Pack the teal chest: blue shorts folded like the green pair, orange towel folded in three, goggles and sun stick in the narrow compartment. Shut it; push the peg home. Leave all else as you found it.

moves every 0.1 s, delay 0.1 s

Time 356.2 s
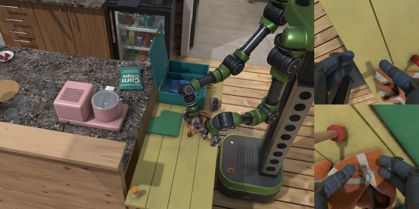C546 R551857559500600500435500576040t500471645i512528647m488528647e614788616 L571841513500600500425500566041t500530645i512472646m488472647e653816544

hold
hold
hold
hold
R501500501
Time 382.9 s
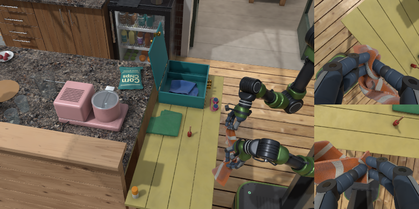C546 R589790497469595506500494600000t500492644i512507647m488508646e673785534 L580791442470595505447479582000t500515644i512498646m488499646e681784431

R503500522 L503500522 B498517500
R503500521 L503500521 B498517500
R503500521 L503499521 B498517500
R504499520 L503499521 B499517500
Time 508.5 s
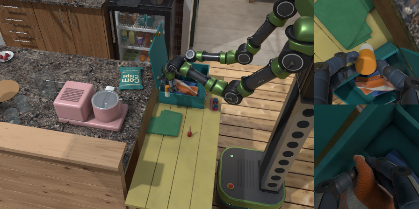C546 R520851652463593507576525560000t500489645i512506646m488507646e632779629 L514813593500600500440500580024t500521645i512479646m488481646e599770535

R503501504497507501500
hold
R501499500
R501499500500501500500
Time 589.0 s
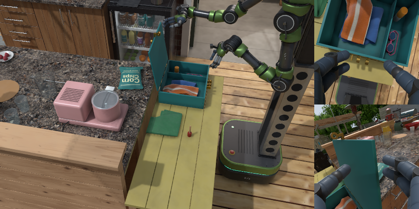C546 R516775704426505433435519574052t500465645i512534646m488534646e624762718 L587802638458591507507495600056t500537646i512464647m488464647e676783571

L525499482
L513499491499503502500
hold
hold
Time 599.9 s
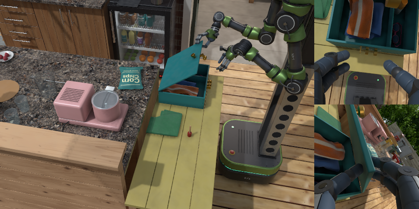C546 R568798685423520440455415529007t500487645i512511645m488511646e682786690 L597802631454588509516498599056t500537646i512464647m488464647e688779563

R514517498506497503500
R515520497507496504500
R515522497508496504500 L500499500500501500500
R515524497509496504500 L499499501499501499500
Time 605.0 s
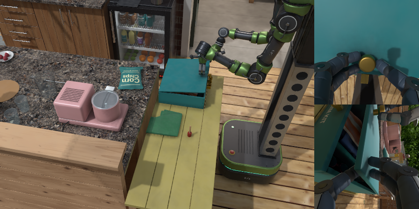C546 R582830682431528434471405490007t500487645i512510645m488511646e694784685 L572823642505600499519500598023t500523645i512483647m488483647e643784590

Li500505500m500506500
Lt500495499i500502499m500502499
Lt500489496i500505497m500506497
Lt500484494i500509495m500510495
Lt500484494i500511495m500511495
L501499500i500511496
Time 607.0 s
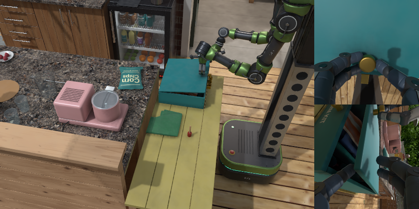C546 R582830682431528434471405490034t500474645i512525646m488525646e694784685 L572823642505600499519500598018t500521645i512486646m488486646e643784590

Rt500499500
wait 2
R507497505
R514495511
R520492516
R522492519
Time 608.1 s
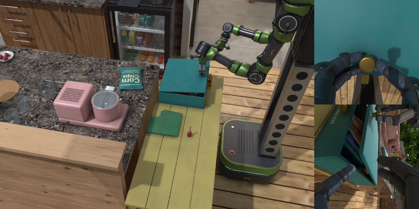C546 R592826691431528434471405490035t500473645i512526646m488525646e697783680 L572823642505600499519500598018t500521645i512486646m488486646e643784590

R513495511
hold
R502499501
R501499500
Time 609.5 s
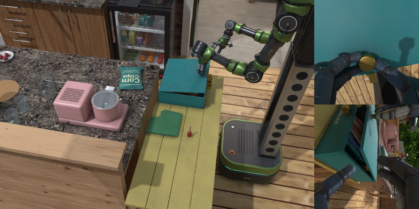C546 R596825695431528434471405490035t500473645i512526646m488525646e697783678 L573823642503600499554499584017t500520644i512484647m488488646e639783592

L500500501501517501500
L500501501501510501500
hold
L501499500500500500500
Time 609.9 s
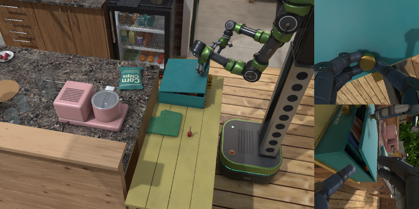C546 R596825695431528434471405490035t500473645i512526646m488525646e697783678 L573823642502600500569499572017t500520645i512484647m488488646e636782593

L500498501
hold
hold
hold
hold
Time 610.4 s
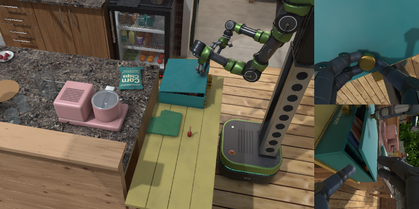C546 R596825695431528434471405490035t500473645i512526646m488525646e697783678 L573823642503600500569498573017t500520645i512484647m488488646e636782593

hold
L499500501
L500502501500500501500t500488496i500515494m500508497
L500504501501500502500
L500505501
L500505501501500502500
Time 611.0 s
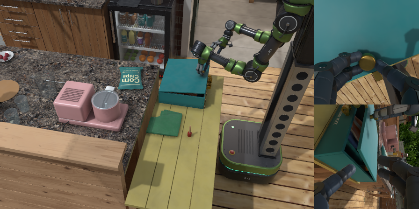C546 R596825695431528434471405490035t500473645i512526646m488525646e697783678 L573824642502600500569499573017t500520645i512485647m488488646e637782593

L500505502500500502500
L500505502500500502500
L500505502500500503500
L500504501
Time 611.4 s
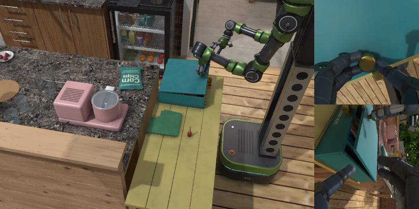C546 R596825695431528434471405490035t500473645i512526646m488525646e697783678 L574826642500600500569500572017t500520645i512485646m488488646e638783593

L500504501501500502500
L500504501501500502500
L500505502501500502500
L500505502
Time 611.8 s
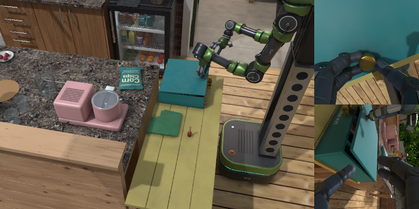C546 R596825695431528434471405490035t500473645i512526646m488525646e697783678 L574828642498600501569501572017t500520645i512485646m488488646e640783592

L500505502501500502500
L500505501501500503500
L500504502
L499504502
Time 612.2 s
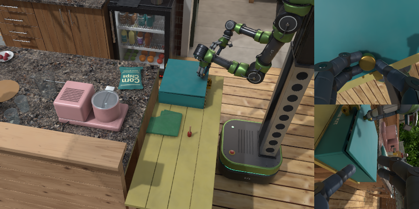C546 R596825695431528434471405490035t500473645i512526646m488525646e697783678 L574830642496600501569502572017t500520645i512485646m488488646e641784591

L499504502500499502500
L499505502
L500505502501500503500
L500505502
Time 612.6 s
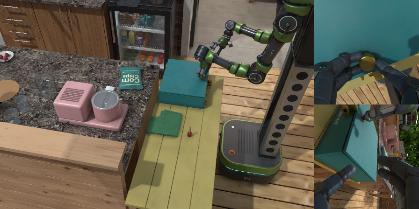C546 R596825695431528434471405490035t500473645i512526646m488525646e697783678 L574832642494600501569503573017t500520645i512485646m488488646e642784591

L499504502501500503500
L499506502
L500500501500500500500
hold
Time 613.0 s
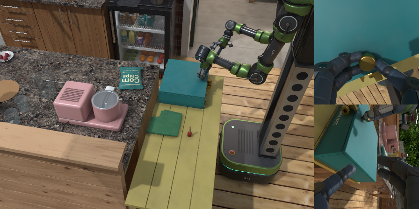C546 R596824695431528434471405490035t500473645i512526646m488525646e697783678 L575832642492600502569504572017t500520645i512485646m488488646e644784590

hold
hold
hold
hold
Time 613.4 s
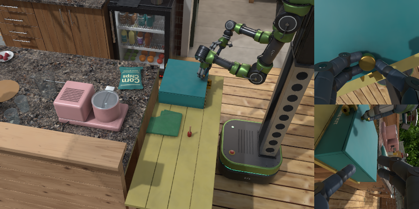C546 R596825695431528434471405490035t500473645i512526646m488525646e697783678 L575832642493600502569504572017t500520645i512485646m488488646e644784590

L501499500
hold
hold
hold
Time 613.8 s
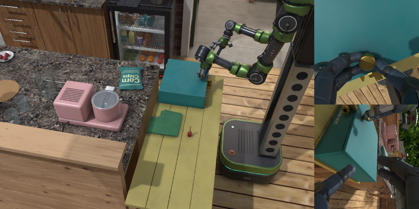C546 R596825695431528434471405490035t500473645i512526646m488525646e697783678 L575832642493600502569504572017t500520645i512485646m488488646e644784590

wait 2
Lt500489497i500516494m500508497
hold
Lt500491498i500513495m500506498
Lt500496499i500505498m500502499
Lt500501500i500499500m500499500
Lt500502500i500498500m500498500
Lt500503500i500497500m500497500
Lt500504500i500496500m500496500
Lt500511500i500486500m500483500
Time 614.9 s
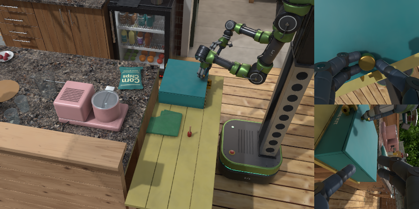C546 R596825695431528434471405490035t500473645i512526646m488525646e697783678 L575832642492600502569504572023t500523645i512482647m488485646e644784590

Lt500509500i500488500m500482500
Lt500505500m500487500
Lt500501500m500495500
hold
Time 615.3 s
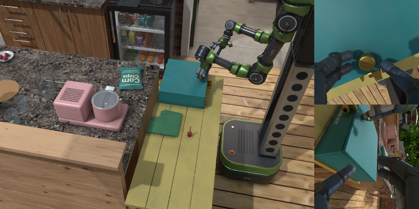C546 R596825695431528434471405490035t500473645i512526646m488525646e697783678 L575832642492600502569504572045t500532645i512470647m488469646e644784590

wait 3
R501492499497502497500t500492500i500509500m500509500 L500488500501500503500
R501486499494505493500t500490500i500510500m500511500 L499477501501499506500
R501481499491507491500i500509500 L499470501502499508500
R501481498489508490500m500505500 L500471499502497508500
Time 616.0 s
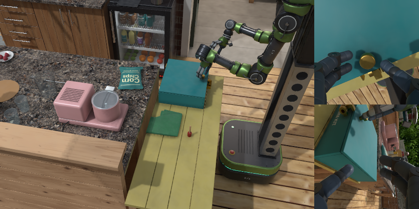C546 R596823695430528434467406494047t500468645i512531647m488531646e697783678 L574829642490599503569505572046t500532645i512469647m488469646e645784590

R500482495489508489500 L500474494504493509500
R498484490488508488500 L498477486505488509500
R495485483488508488500 L497480475506485510500
R493487476488508488500 L495482466507483510500
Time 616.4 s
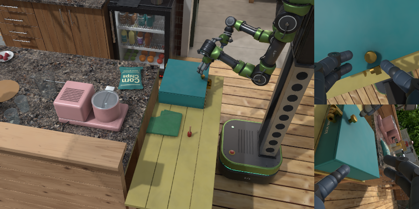C546 R595817694428530438455411509055t500463645i512535647m488536646e697783678 L573819640479598505562509578046t500532645i512469647m488469646e649785587

R492488469488508488500 L494485458508483511500
R491490465487509488500 L492488453508482511500
R491493464487509488500 L492492451507483510500
R491496464487509487500 L492496451507484509500
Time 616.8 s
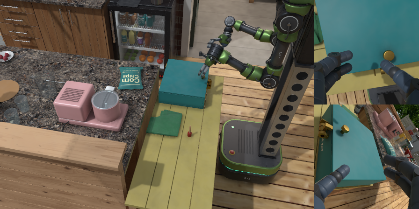C546 R592813684426532441445421527055t500463645i512535647m488536646e699783680 L571814627466594508544508589046t500532645i512469647m488469646e661786582

R492499464487509487500 L492499452508485508500
R491500464487509487500 L492500452508486507500
R492500463487509488500 L492500452508487507500
R491500462488508488500 L492500451507488507500
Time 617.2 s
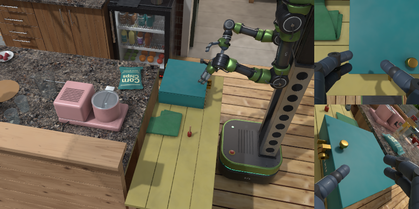C546 R589812672425535444437436545055t500463645i512535647m488536646e702783684 L568813610455589510526502596046t500532645i512469647m488469646e671785582

R492501461488508489500 L492500451507489506500
R492501461489507490500 L492500452507489505500
R493502463490507490500 L492500454506490505500
R493502467491506491500 L493500459505491505500
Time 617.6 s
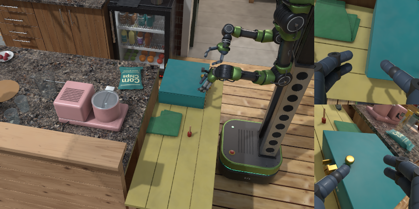C546 R586812658424538447435452559055t500463645i512535647m488536646e702783689 L565813593448584511513495599046t500532645i512469647m488469646e674784586

R496501477494504494500 L495499472503494504500
L498499486
hold
R501500500499500500500 L501500500500499500500
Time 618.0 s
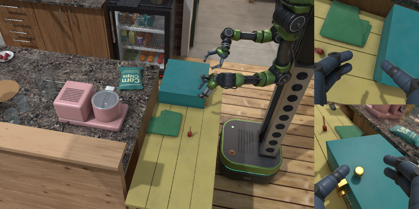C546 R584813649425540448435463566055t500463645i512535647m488536646e701783692 L562813582443581511505490599046t500532645i512469647m488469646e673784588

hold
hold
L501499500
B500506500
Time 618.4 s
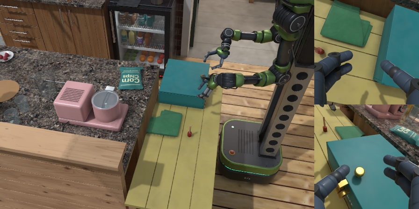C546 R584813649425540448435464566055t500463645i512535647m488536646e700783692 L562813582443581511504490599046t500532645i512469647m488469646e673784588

B500517500
B500529500
B500540500
B500549500
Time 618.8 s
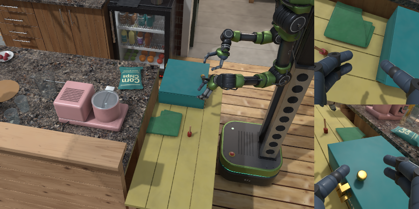C546 R583813645425540448435464567055t500463645i512535647m488536646e699783685 L561812578443581510504491599046t500532645i512469647m488469646e672784582

B501556500
B501560500
B500561499
B500560499
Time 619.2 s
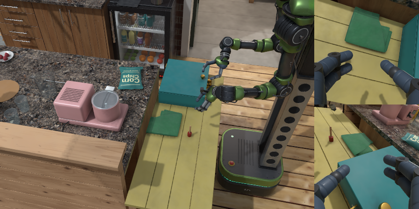C546 R578813620425540448435463566055t500463645i512535647m488536646e695783663 L556813553443581511504490599046t500532645i512469647m488469646e667784559

B500557500
B500553500
B500545500
B501535500
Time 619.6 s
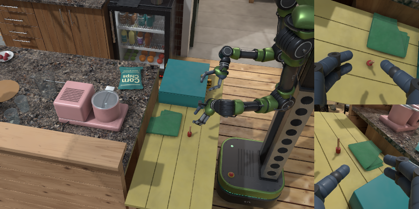C546 R573813596425540448435463566055t500463645i512535647m488536646e690783638 L552813529443581511505490599046t500532645i512469647m488469646e663784535

B501524500
B500513500
hold
R502499503
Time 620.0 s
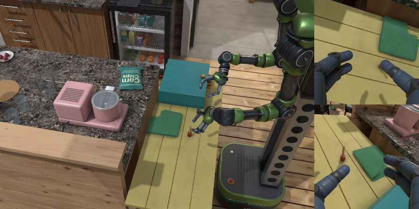C546 R571813584425540448435463566055t500463645i512535647m488536646e688783627 L549813517443581511505490599046t500532645i512469647m488469646e660784524

hold
hold
hold
hold
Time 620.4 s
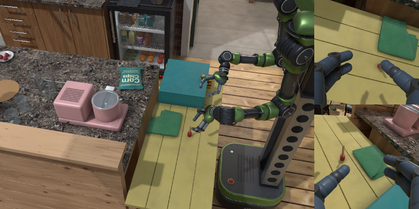C546 R571813586425540448435464567055t500463645i512535647m488536646e688783627 L550813519443581511505490599046t500532645i512469647m488469646e660784524

hold
hold
hold
R500506494497502498500t500504500i500497500m500496500
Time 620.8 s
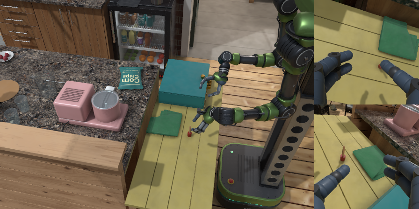C546 R571813585425540448435463566055t500463645i512535647m488536646e688783627 L549813518443581511505490599046t500532645i512469647m488469646e660784524

R498514487495504495500t500507500i500495500m500495500
R497521480493505493500t500502500i500497500m500497500
R496523478492506492500t500508499i500493499m500494499
R496525476491506491500t500499500i500499500m500499500
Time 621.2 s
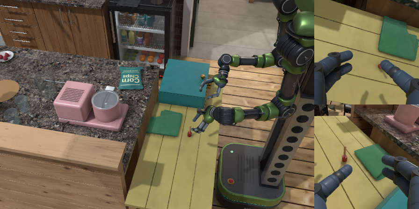C546 R570817581425541449436470570047t500468645i512532647m488532646e687783628 L550813518443581511505490599046t500532645i512469647m488469646e660784524

R496526475491507491500i500501500
R495528475490507490500m500502501
R495529474490507490500
R495529474490507490500
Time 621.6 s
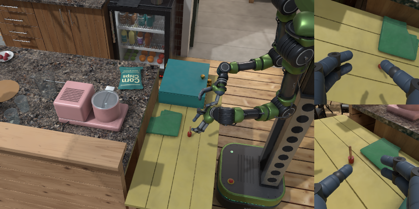C546 R568826573425544450439485578046t500468645i512531646m488531646e683784630 L550813518443581511505490599046t500532645i512469647m488469646e660784524

R495529474492506492500
R494530474494504495500t500500501
R492529475
R491529476499500499500
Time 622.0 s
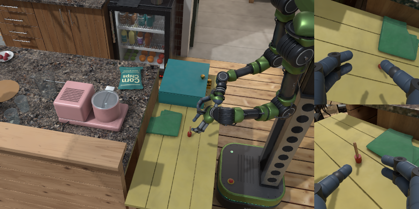C546 R566837564426547451445499583048t500467645i512532646m488532647e676785630 L549813518443581511505490599046t500532645i512469647m488469646e660784524

R490528478
R489527479
R488526480
R489524482
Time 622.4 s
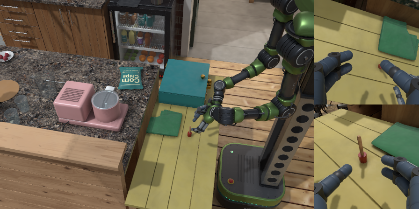C546 R562847556426547451445500583048t500467646i512532646m488532647e667786627 L549813518443581511505490599046t500532645i512469647m488469646e660784524

R490521484
R494513490
R497506495
hold
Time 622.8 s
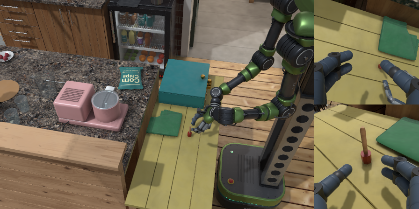C546 R558854550426547451445500583048t500467646i512532646m488532647e658785623 L549813518443581511505490599046t500532645i512469647m488469646e660784524

R501499500
hold
R501499500500501500500
R499501497500504500500
R498502494500507500500
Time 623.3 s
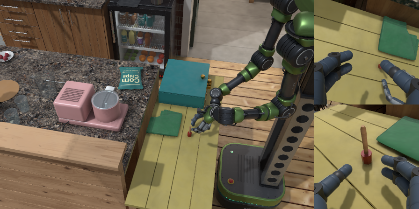C546 R558855549426547451445500583048t500467646i512532646m488532647e657785622 L550813518443581511505490599046t500532645i512469647m488469646e660784524

R497504492500510500500
R496504491500512500500
R494505491500513500500
R493505491500513500500
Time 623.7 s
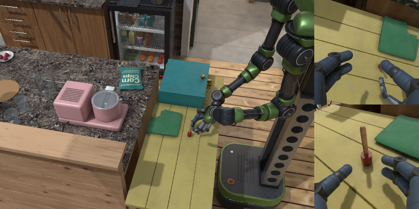C546 R557856547422547459454500589048t500467646i512532646m488532647e657785621 L549813518443581511505490599046t500532645i512469647m488469646e660784524

R493506493500510500500
R492505494500507500500
R491505496
R491505496
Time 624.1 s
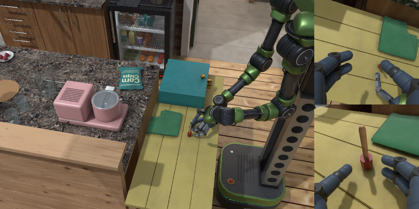C546 R554858544417547470466500594048t500467646i512532646m488532647e654784618 L549813518443581511505490599046t500532645i512469647m488469646e660784524

R490505497
R491505498
hold
R498501500
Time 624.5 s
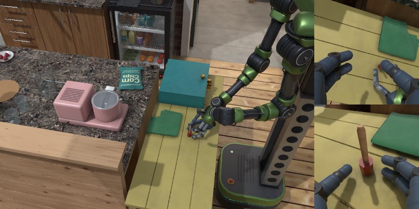C546 R550860543417547471467500594048t500467646i512532646m488532647e649783615 L549813518443581511505490599046t500532645i512469647m488469646e660784524

hold
hold
hold
R501500500t500506500i500495501m500495500
R501501500i500495501
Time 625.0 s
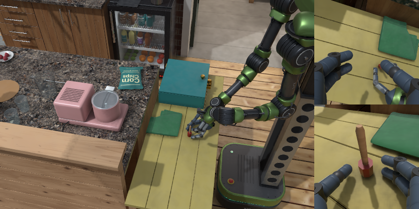C546 R549861543417547470467500594048t500467646i512532646m488532647e648783614 L550813518443581511505490599046t500532645i512469647m488469646e660784524

Rt500506500i500495500m500495500
Rt500506500i500494500m500494500
Rt500506500i500494500m500494500
Rt500506500i500494500m500494500
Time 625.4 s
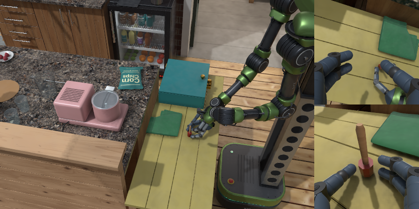C546 R549861543417547470467500594033t500475646i512526647m488525647e647783614 L549813518443581511505490599046t500532645i512469647m488469646e660784524

Rt500506500i500494500m500494500
Rt500506500i500494500m500494500
Rt500506500i500494500m500494500
Rt500501500i500499500m500494500
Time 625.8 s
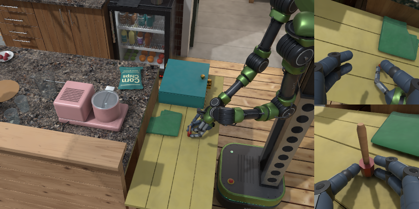C546 R549861543417547470467500594021t500481646i512520647m488519647e647783614 L549813518443581511505490599046t500532645i512469647m488469646e660784524

Rt500506498i500494498m500496499
Rt500517492i500486494m500488495
Rt500527486i500478491m500481491
Rt500529484i500476490m500479490
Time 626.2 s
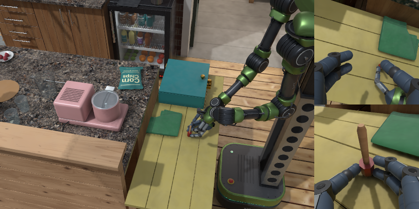C546 R549861543417547470467500594017t500483645i512519647m488516647e647783614 L549813518443581511505490599046t500532645i512469647m488469646e660784524

Rt500527486
hold
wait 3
R502494501
R503489502
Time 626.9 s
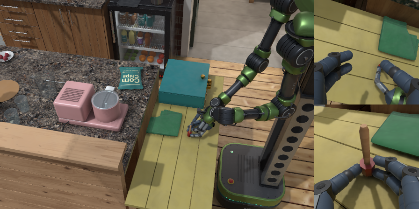C546 R549861543417547470467500594016t500484644i512519647m488516646e647783614 L549813518443581511505490599046t500532645i512469647m488469646e660784524

R504484503500500501500
R505481504
R505480504
R505479504
